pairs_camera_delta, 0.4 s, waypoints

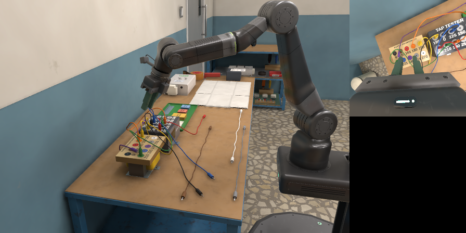R -102 -40 1089, -37 82 43, 51 -20 84, 26. Base. Camera 628, -3 -93 -38

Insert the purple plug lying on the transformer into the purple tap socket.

position x=-18 y=+13 z=-4 rotation rx=-16.3 ry=+20.5 rz=-6.8 grip=+12
